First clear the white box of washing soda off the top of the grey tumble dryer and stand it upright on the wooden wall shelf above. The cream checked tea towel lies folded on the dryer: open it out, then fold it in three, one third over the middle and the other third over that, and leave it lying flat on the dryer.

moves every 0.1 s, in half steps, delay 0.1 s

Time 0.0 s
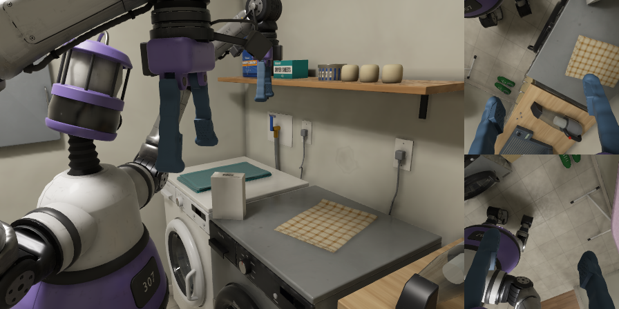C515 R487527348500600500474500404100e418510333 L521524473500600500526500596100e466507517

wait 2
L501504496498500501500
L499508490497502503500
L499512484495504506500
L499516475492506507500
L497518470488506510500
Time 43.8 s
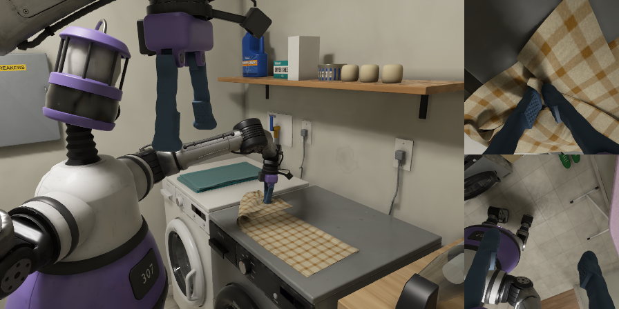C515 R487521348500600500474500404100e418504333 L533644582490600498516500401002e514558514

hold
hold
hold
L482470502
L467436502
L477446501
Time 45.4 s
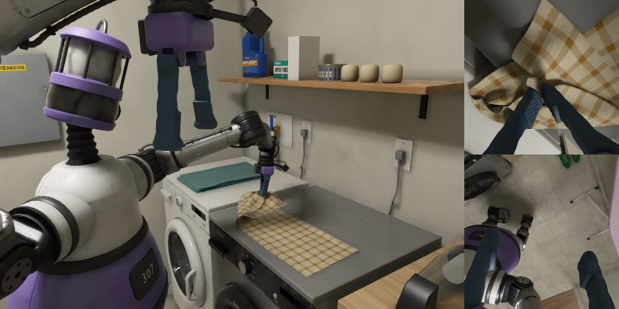C515 R487521348500600500474500404100e418504333 L530637582490599498517500401002e513554513

L528534502500500500540
L517520501
hold
hold
hold
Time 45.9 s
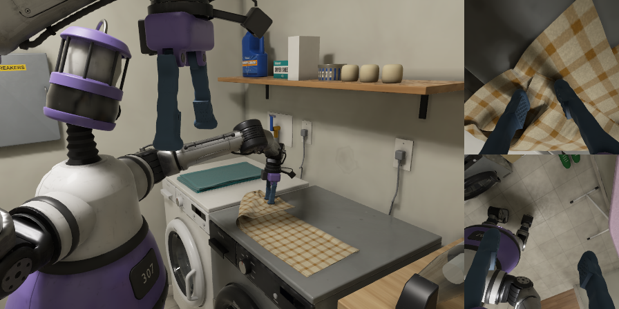C515 R487521348500600500474500404100e418504333 L536643583489599498517500401042e513558515

L500502500
hold
hold
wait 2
L502494499499500498500
L509464495502504487500
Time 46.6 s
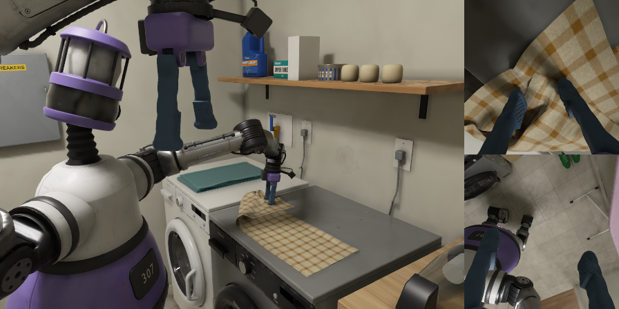C515 R487521348500600500474500404100e418504333 L536643582490599498517500401042e513558515

L517430488504508474500e483422478
L520414483503512470500e474410479
L519420486504512472500
L511454495503506482500
L504488499
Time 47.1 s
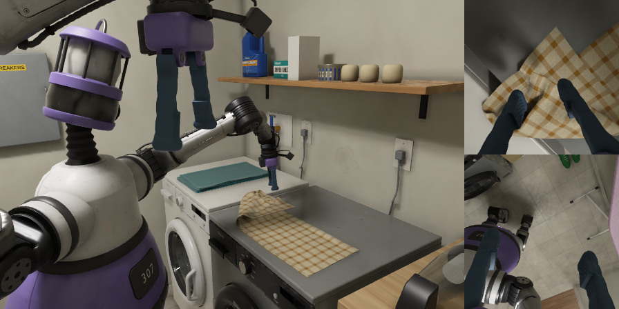C515 R487521348500600500474500404100e418504333 L540625580513599501508500400042e509540510

hold
hold
L500500500
hold
hold
hold
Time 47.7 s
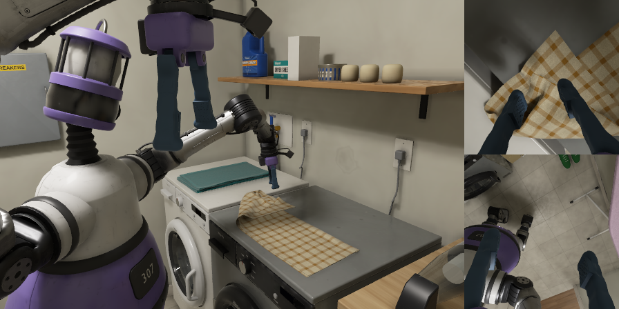C515 R487521348500600500474500404100e418504333 L540625580514599501508500400042e508539509

hold
L491520505497494511494
L482538510496488522487
L480544510498484526500
L482542508497486524500
L485552505497492516500
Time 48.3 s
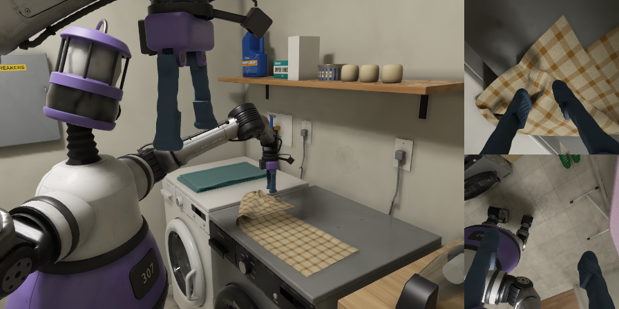C515 R487521348500600500474500404100e418504333 L537632581498600499518500402029e512550512

L490562503
L494552502500498500500
L498534501500498500493
L501516497
L501512496500500500490
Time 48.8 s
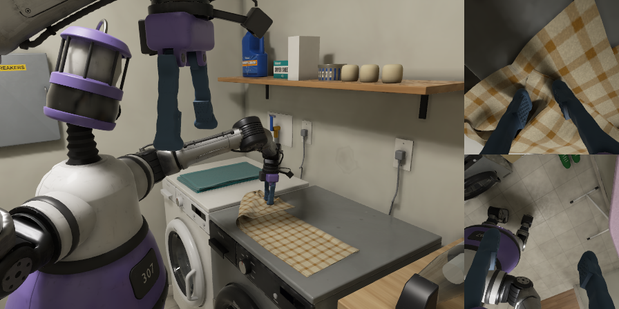C515 R487521348500600500474500404100e418504333 L535644582493600498521499402029e513556514

L500512500500500500490
L499512504500500500490
hold
L498510501501500502495
L498512501501500502495
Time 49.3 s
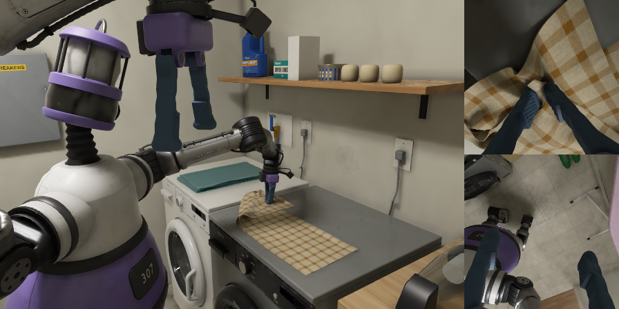C515 R487521348500600500474501404100e418504333 L535644582494600498520499402005e513557514

L499510503
hold
hold
hold
L482468503
L468432506
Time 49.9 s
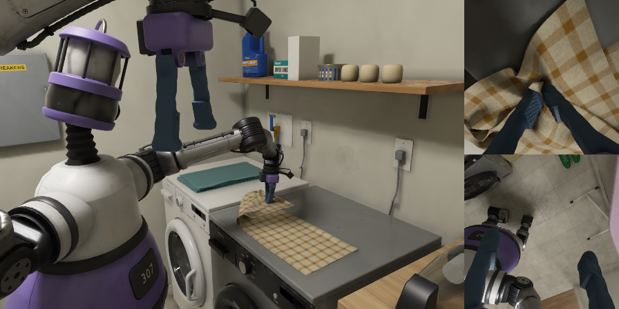C515 R487521348500600500474500404100e418504333 L534644582493600498520499402002e513557515

L478444503
hold
L500500500
hold
hold
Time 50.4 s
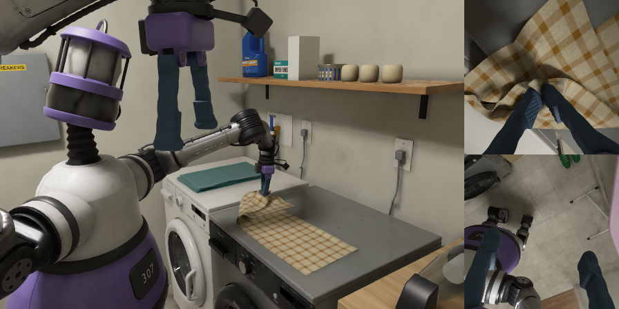C515 R487521348500600500474500404100e418504333 L530635583493600498521499402002e512550513

hold
hold
hold
hold
hold
hold
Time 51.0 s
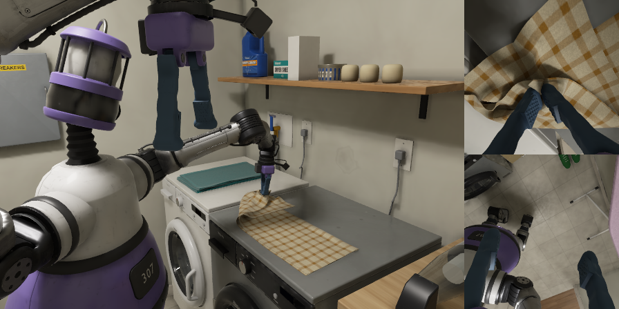C515 R487521348500600500474500404100e418504333 L530635582493600498520499402002e512550513

hold
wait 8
L461478504500508479500
L423456507500518460500
L404448507500520454500
L404456507500520454500
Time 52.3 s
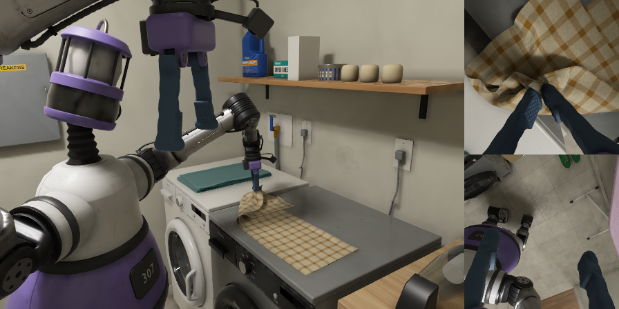C515 R487521348500600500474500404100e418504333 L516627584517599498510496401002e502531517

L404474509498522454500
L404488509498522454500
L406510506498522454500e404480601
L411532505499520456500e442528602
L420552506500518460500e475570602
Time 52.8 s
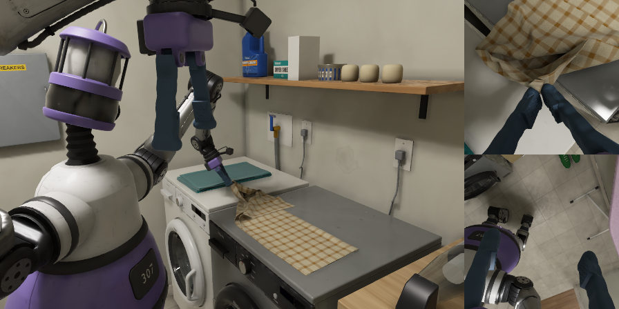C515 R487521348500600500474500404100e418504333 L492625585554584490490494401002e479518537

L429562508501518464500e479590601
L444566507502514472500e483594585
L459560504501508483533e486580561
L477536501501504491500
L492510500
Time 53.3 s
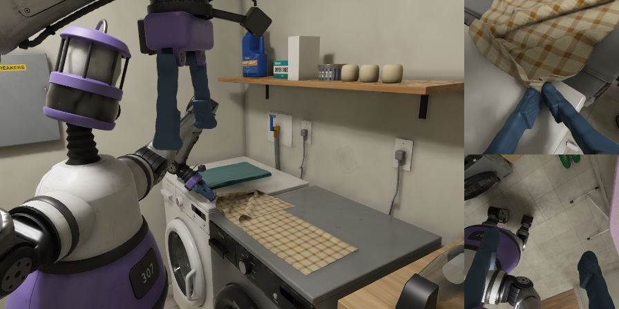C515 R487521348500600500474500404100e418504333 L476642587572567483477499403003e472540562

L496500501
L494498502
L490498503
L487492504
L485460505501498502500
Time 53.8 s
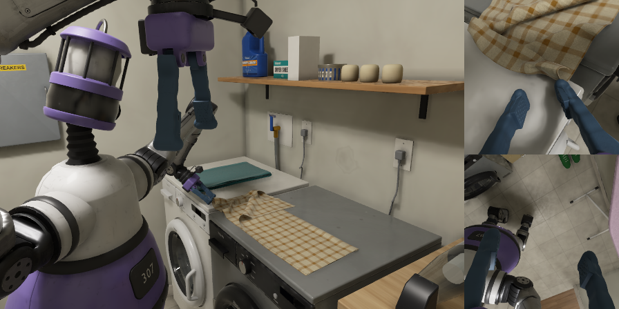C515 R487521348500600500474500404100e418504333 L474641588572567483477500403035e471542563

L489428504500498506500
L515422495503494516500
L546430488506490525500
L568442483504490526500
L578454482503494522500
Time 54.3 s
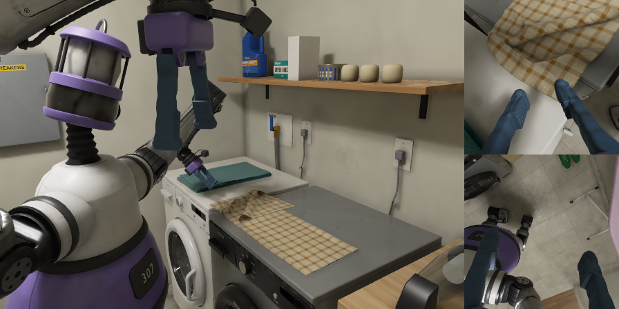C515 R487521348500600500474500404100e418504333 L479623586563577489483500402035e480529549

L585472484503498524500
L589486485504500526503
L591496484503500524500
L591500484504502520500
L591502484503502518500
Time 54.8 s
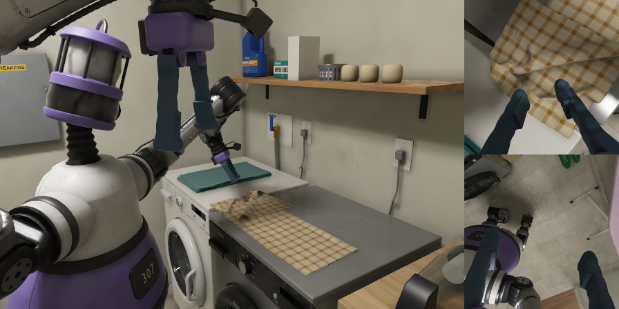C515 R487521348500600500474500404100e418504333 L506618581542591493484500401038e498527518

L591502484503502518500
L593502483503502518500
L593502483503502518500
L591502484503500518500
L585502484503500516503
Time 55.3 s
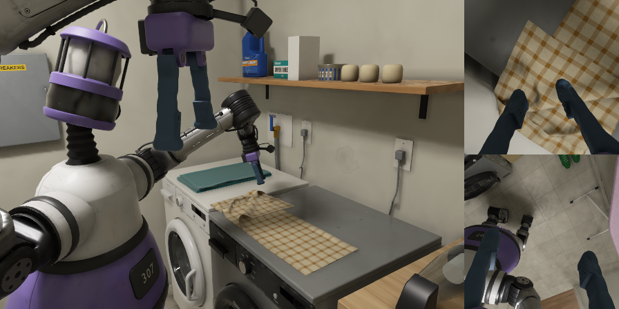C515 R487521348500600500474500404100e418504333 L532619577524597496483500402038e508538505

L551500490501500510503
L516500497501500502503
L500498500499500498500
L498498501
hold
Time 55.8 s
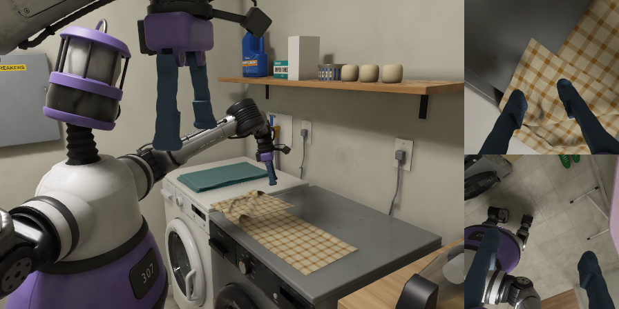C515 R487521348500600500474500404100e418504333 L539619575520598496482500402041e510541503

hold
L500500500
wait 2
L521528500501502502497
L539558498502502506500
L544570499502502508500
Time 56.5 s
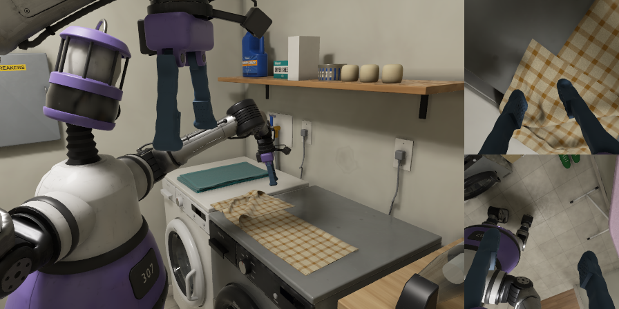C515 R487521348500600500474500404100e418504333 L541621575520598496482500402041e510543504

L541570498500502506500
L532568496
L520566498
L508552500502500499500
L502534499502500499492
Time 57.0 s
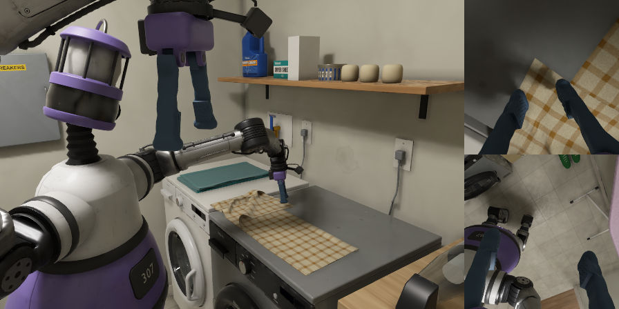C515 R487521348500600500474500404100e418504333 L550641574515599496480499402038e515557507

L499516496
L499512496500500500490
L501512502500500500490
L501512504500500500490
L499512503500500500492
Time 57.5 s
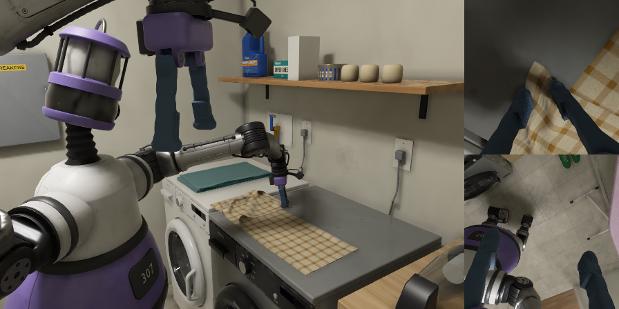C515 R487521348500600500474501404100e418504333 L551644574515599497480500402020e515559507

L499512498500500500491
L500512500500500500495
L501512502
L499512503500500500495
L500512500
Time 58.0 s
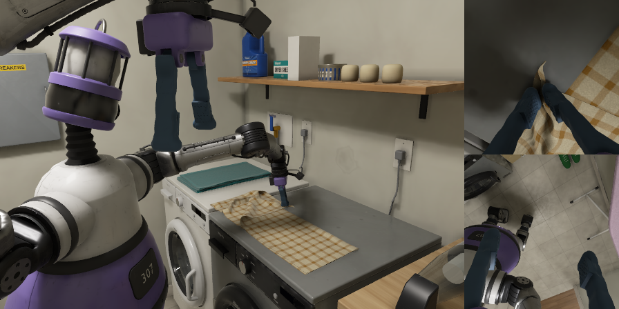C515 R487521348500600500474501404100e418504333 L551644574516599497480500402005e515559507

hold
hold
hold
L498512501
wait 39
L502470512499492498500
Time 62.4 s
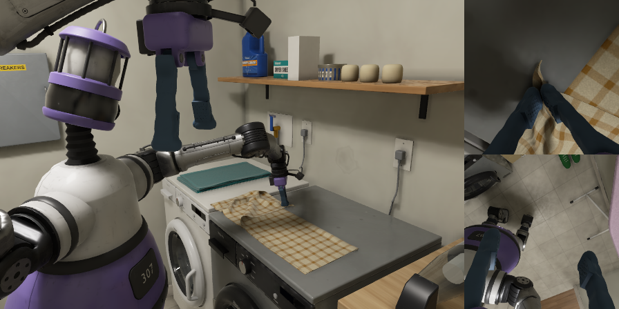C515 R487521348500600500474501404100e418504333 L551645574516599497480500402001e515559507

L504430526503484495500
L505416536505472490500
L505422542508462487500
L508434554508458485500
L513444561508456485500
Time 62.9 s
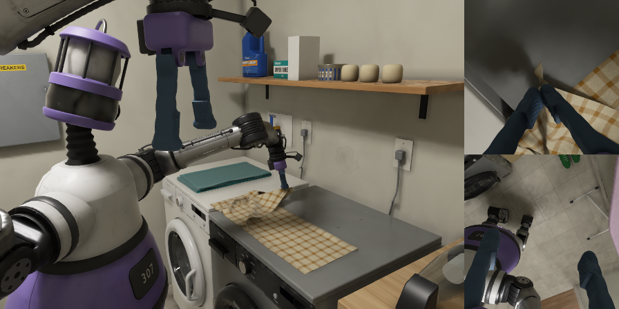C515 R487521348500600500474500404100e418504333 L552625585525597508510506401000e513551507

L511460563510456484500
L510476560510456484500
L510490560510456484500
L511500562510456484500
L510508564510456484500
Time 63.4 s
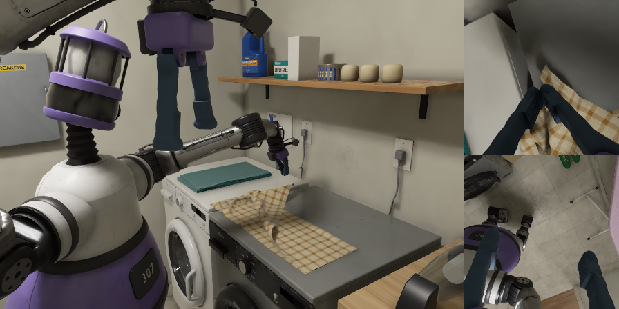C515 R487521348500600500474500404100e418504333 L555619600531591526547509412000e513552511

L510516564510458484500
L513526567510458484500
L512538572510456484500
L512548572510456484500
L510554566510458484500
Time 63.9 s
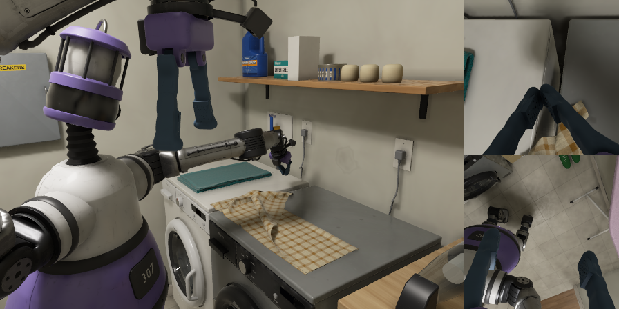C515 R487521348500600500474500404100e418504333 L558626619528584547580506441000e514565519

L509554556508466487500
L508550546505476490500
L506550538504484492500
L503550530503488495500
L503532516501492497500
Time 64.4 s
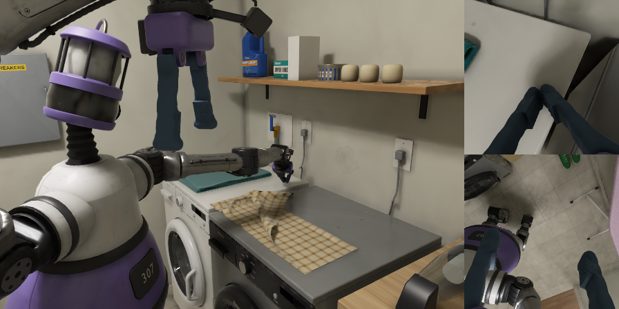C515 R487521348500600500474500404100e418504333 L561640633522578558593501463000e509583531

hold
hold
hold
L494466481500502500514
L489434459500502500523
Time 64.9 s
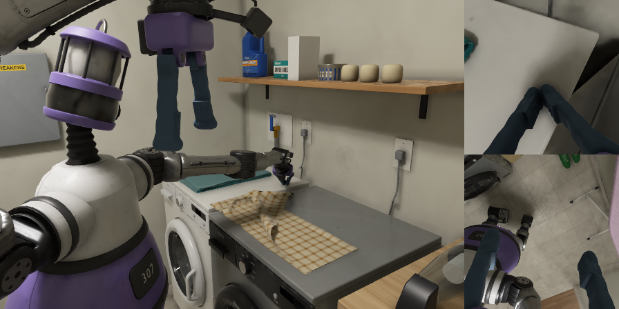C515 R487521348500600500474500404100e418504333 L560640633522578558594500465000e509584531

L487432443498506501500
L483448438495514504524
L482466435490526507500
L482476430487536511507
L480476422487538511500
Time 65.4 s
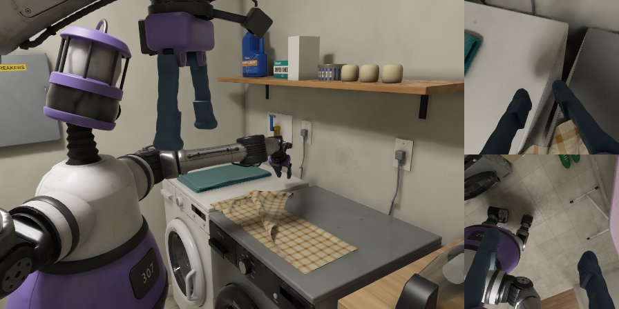C515 R487521348500600500474500404100e418504333 L556627616529583549586501448036e515565514

L478476417485540511508
L477476413485542511500
L477478419487538511500
L486486450492524507500
hold
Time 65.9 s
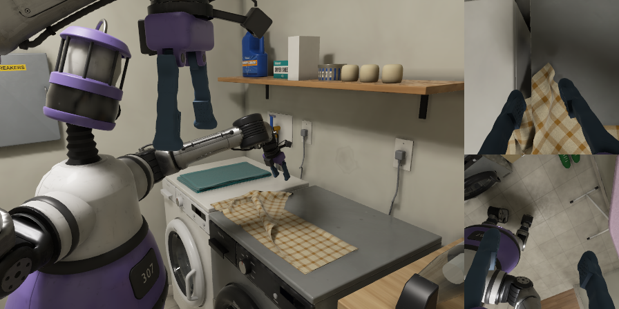C515 R487521348500600500474500404100e418504333 L550621595534589529564500423044e513551505

L499502498
hold
L500504500497500503500
L501524502491506511500
L501546504485514519497
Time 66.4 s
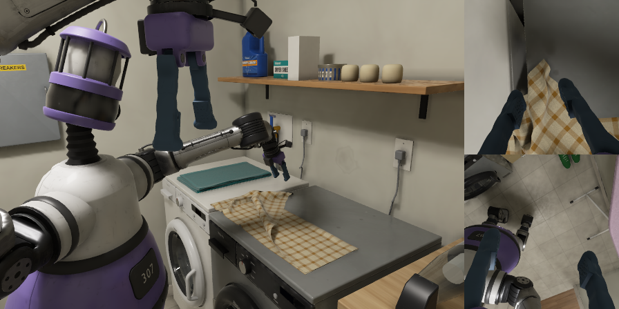C515 R487521348500600500474500404100e418504333 L551623595531592525562500422044e513552507

L501556504484516524500
L501556504484516522500
L503562503490512514500
L506568505495506506500
L505556503
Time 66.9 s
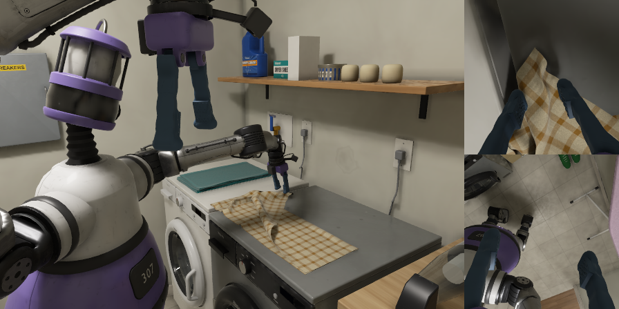C515 R487521348500600500474500404100e418504333 L551638596518598511553500415041e514562517

R500500500 L501536502500500500492
L501516497
L503514495498500501490
hold
L502514499497500499490
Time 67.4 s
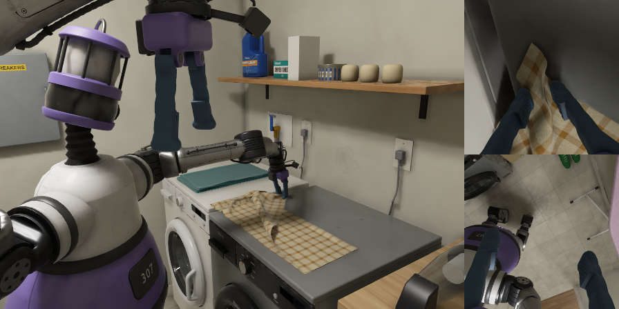C515 R487521348500600500474501404100e418504333 L551644597517598512552501415024e514567519

L504514499497500499490
L503514497497498499494
L502514499
L502514499497500499495
hold
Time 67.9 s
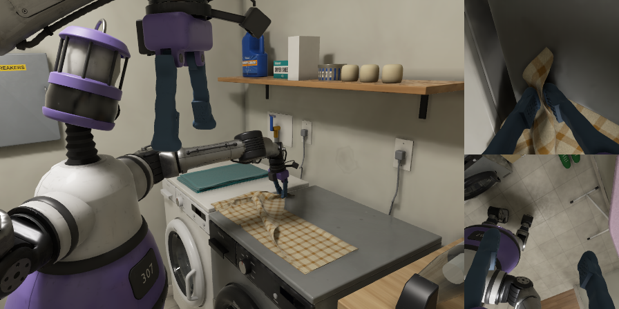C515 R487521348500600500474501404100e418504333 L552644597517598511553500415002e514568519

L503514497
hold
hold
hold
hold
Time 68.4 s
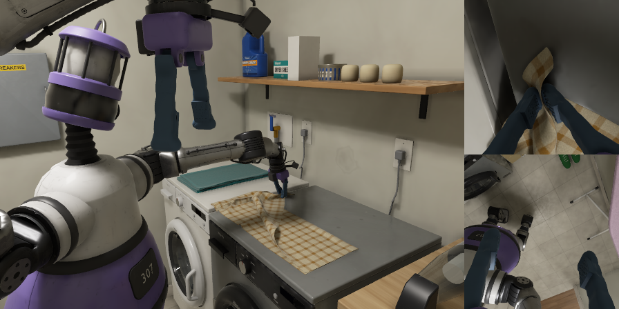C515 R487521348500600500474501404100e418504333 L552644597517598511552500415002e514568519

hold
hold
hold
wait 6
L497480497
L490444495499498498500
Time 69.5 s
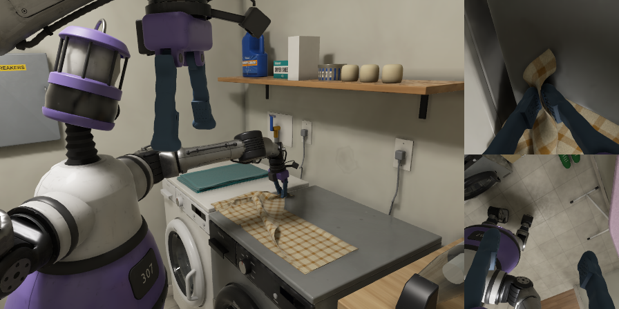C515 R487521348500600500474501404100e418504333 L551644596517598511552500415002e514568519

L485420498503494497500
L481414500505490496500
L480416502505488496500
L481420506505488496500
L481422512507488496500
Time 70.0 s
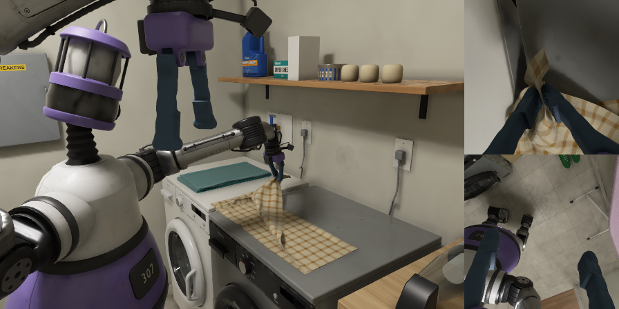C515 R487521348500600500474500404100e418504333 L547622596520597516559501419002e513555513

L482428524508484493500
L485452547513476489500
L490478568517470486500
L496502581517468486500
L499514578515472489500
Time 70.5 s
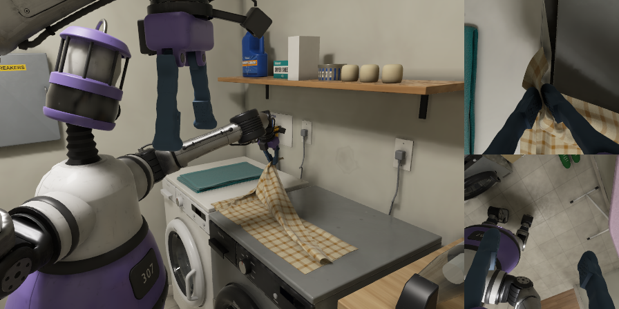C515 R487521348500600500474500404100e418504333 L543609611524591533577503437002e512551515

L500512548510482493500
hold
hold
hold
hold
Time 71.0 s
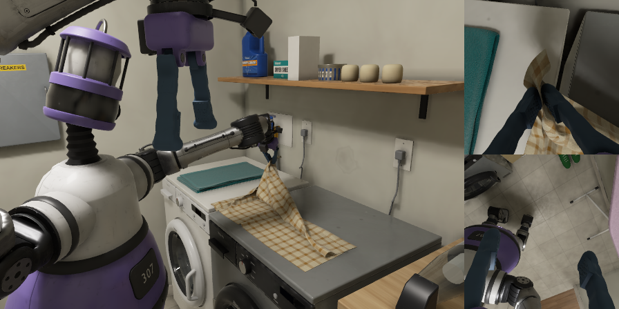C515 R487521348500600500474500404100e418504333 L543610617524589539582503443002e512554518

hold
hold
hold
hold
hold
hold
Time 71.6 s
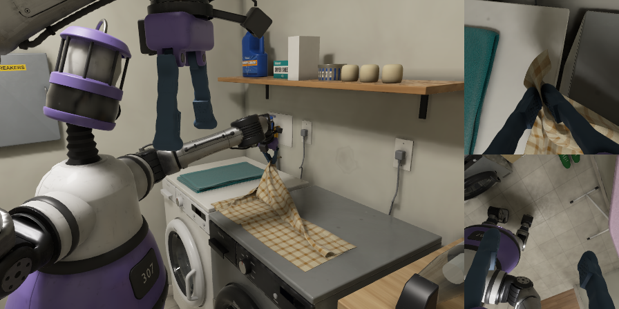C515 R487521348500600500474500404100e418504333 L543611617524589539582503443002e512554518

hold
hold
hold
hold
hold
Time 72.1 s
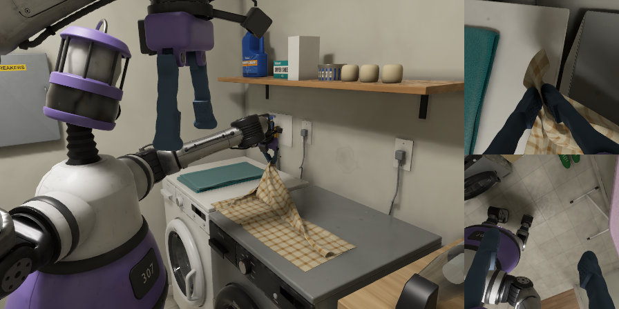C515 R487521348500600500474500404100e418504333 L543611617524589539582503443002e512554518

hold
hold
hold
hold
hold
hold
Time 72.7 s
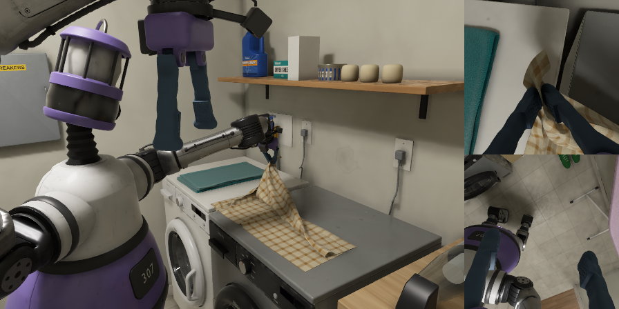C515 R487521348500600500474500404100e418504333 L543611617524589539582503443002e512554518

hold
hold
hold
hold
hold
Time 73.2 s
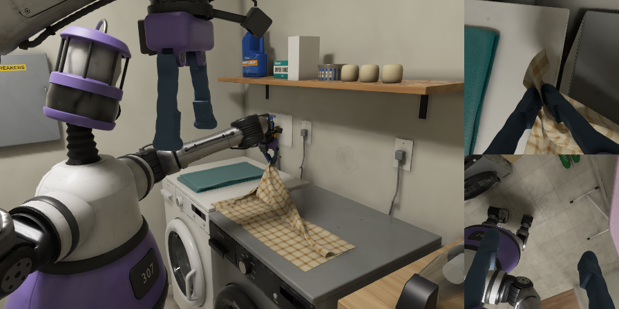C515 R487521348500600500474500404100e418504333 L543611617524589539582503443002e512554518

hold
hold
hold
hold
hold
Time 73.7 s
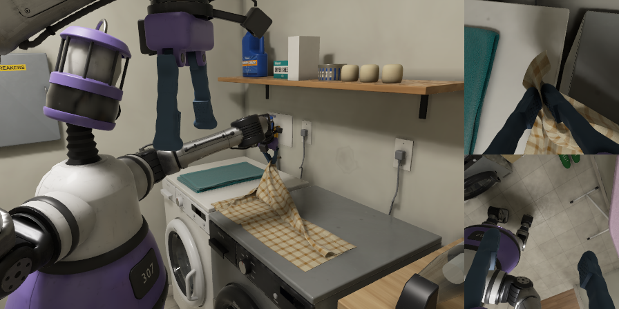C515 R487521348500600500474500404100e418504333 L543611617524589539582503443002e512554518

hold
hold
hold
hold
hold
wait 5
